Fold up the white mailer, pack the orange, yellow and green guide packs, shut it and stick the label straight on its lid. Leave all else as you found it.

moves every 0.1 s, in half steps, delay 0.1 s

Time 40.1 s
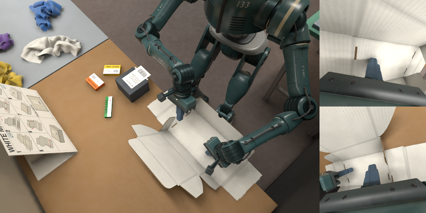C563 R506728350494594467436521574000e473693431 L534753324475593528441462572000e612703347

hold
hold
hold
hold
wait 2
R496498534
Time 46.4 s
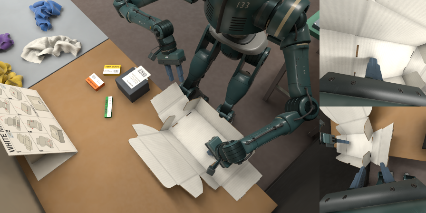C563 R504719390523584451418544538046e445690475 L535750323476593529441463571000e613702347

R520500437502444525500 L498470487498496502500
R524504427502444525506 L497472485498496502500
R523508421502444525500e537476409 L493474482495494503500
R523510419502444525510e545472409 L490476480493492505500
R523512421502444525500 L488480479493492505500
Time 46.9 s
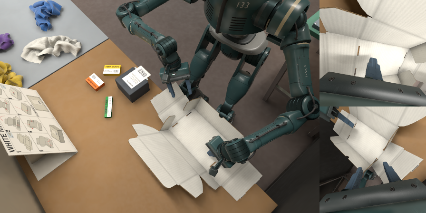C563 R509720372525590466403524491064e452685453 L534742319473593525439464570000e613699346

R525518421502444525500 L484482477493492507500
R526536427502446525500 L482486476493490507500
R528556436502448525500 L484486477491490506500
R528576450500454520500 L484486477491490506500
R523590464499464516500 L484486477493490507500
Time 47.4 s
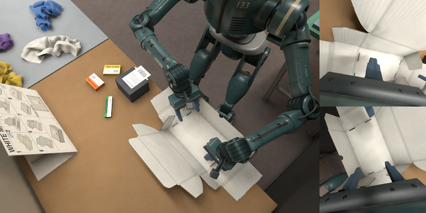C563 R516729353519596480416505445070e469681431 L530738313466593515435465568000e612697345

R512596480498480510500 L482486476493490507500
R505590493499492504500 L482486476491490504500
R500576498 L484486479493490505500
R500560500e507524503 L487488483493492505500
R500542500 L492494490
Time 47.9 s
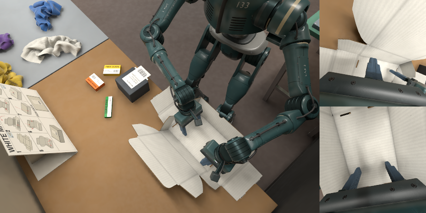C563 R519751349516597482424500434070e479691427 L526734307460592506431466564000e610696345

R500526500 L496498497
R500518500
hold
hold
hold
hold
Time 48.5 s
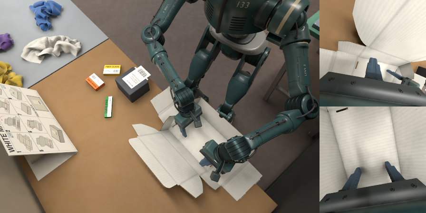C563 R519754349516597482424500434070e479692427 L525733307459591504431466564000e610696345

hold
L501502496
L499504496
hold
hold
L500502498
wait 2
R500514500
R495512505
R485510516
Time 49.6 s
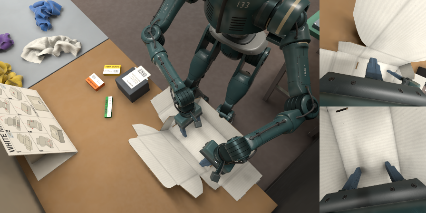C563 R519754349516597482424500434070e479692427 L525734307459591504431466564000e610696345

R469510533
R457510547
R451510554
R449510556
R449510556e448496551
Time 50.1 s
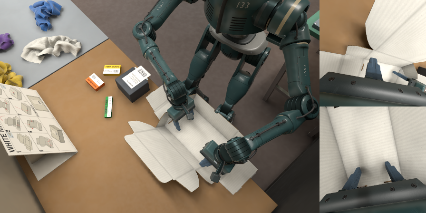C563 R511753358517597481424500435070e470693434 L525734306459591504431466564000e610696344

R449510556
R451510554
R456510549
R467510537
R482510521
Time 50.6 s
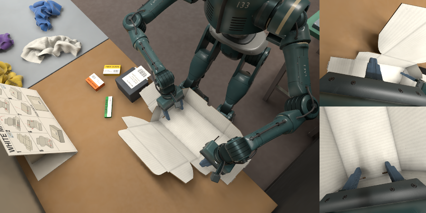C563 R500753370517597481424500435070e458692446 L525734306459591504431466564000e610696345

hold
hold
R500500498
R508492489502498502500
R522488469500496502500
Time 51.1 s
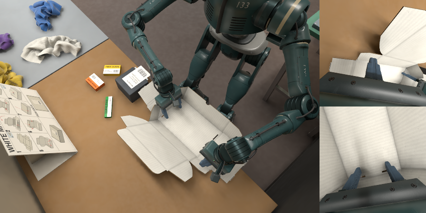C563 R499753371516597482425500434070e457692447 L525734306460591504431466564000e610696345

R533490453500494500500
R536498450500492500500
R533506453500492500500
R522512469
R508516489
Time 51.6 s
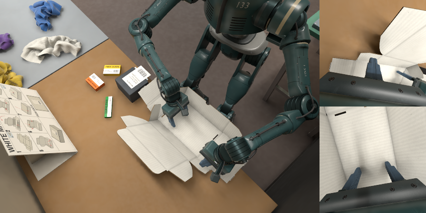C563 R507753360517597483429500430070e465692438 L525734306460591504431466564000e610696345

R485512514500506500500
R469510533500514500500e467500535
R457510545500518500500e457498545
R457510545500516502500
R470510531502510502500
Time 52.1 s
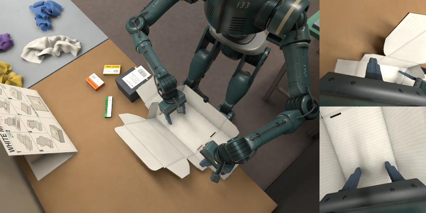C563 R502753365516597480422500437070e462692441 L525734306459591504431466564000e610696345

hold
hold
R495510505
L497504495500498500500
R495514505 L486518479505492497500
R495516503 L472538464507488493500
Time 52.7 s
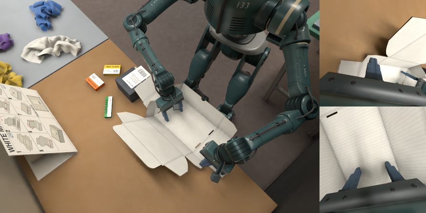C563 R500754367515597480421500439070e459692445 L525734306459591504430466563000e607697344

R495518503 L465556471505490495500
R495520505 L468566486
R495522505 L485560503500498498500e484514507
L503540519501500496500
L523508529503504493500
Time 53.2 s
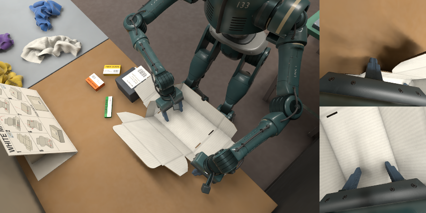C563 R500754367515597480421500439070e459692445 L518747302462592505425466557000e598698346

L536484537506506489500
L539478552506508487500
R495522503 L529480560504508489500
L510480567496508497500
L495480570489506504500
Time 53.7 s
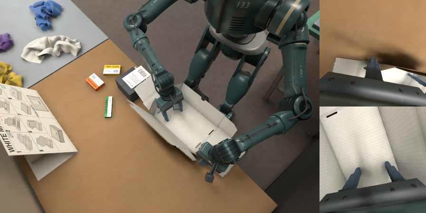C563 R500754367515597480421500439070e459692445 L526744312470595509425471560000e607699345

L481486568487504504500
L470496564492504499500
L455506555495504495500
L447514543497504493500
L446522527499502496500
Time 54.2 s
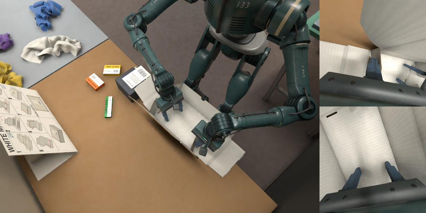C563 R500754367515597480421500439070e459692445 L519742331470596501428477566000e607702347

L451528513498500498500
L459530503498500498500
L469522500e469498502
L497494507
L523462517
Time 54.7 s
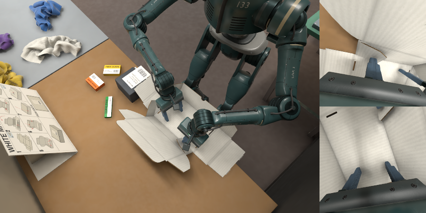C563 R500754367515597480421500439070e459692445 L509747334473596501428479566000e598703348

L541434518
L550422515
L568432515505502497500
L588456516507504495500
L602482519511506496500
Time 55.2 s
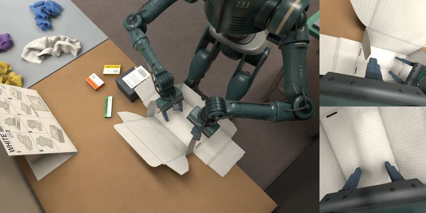C563 R500754367515597480421500439070e459692445 L521731338473596501428479566000e608698345

L609502524513506496500
L613510525513506494500
L613512525513506494500
L611514525513506494500
L605520524511504494500
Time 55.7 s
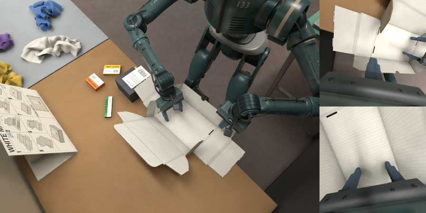C563 R500754367515597480421500439070e459692445 L552731345477597513431475568000e641692351

L580540521509504496500
L549562519507504497500
L516578515505502497500
L494582509
L478568496
